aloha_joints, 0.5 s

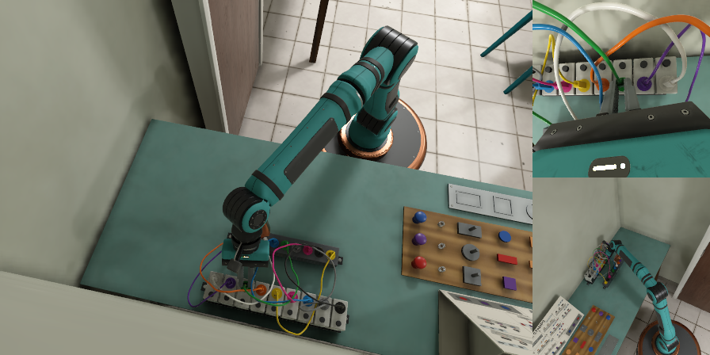R joints 6 22 79 27 54 129, 978 -7 137, 48 32 -81, 56 -83 0, 12. Camera 1043 87 1002, -35 -23 -91, -59 81 2
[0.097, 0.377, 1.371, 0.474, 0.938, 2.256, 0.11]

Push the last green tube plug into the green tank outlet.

[0.098, 0.379, 1.409, 0.503, 0.894, 2.222, 0.00]
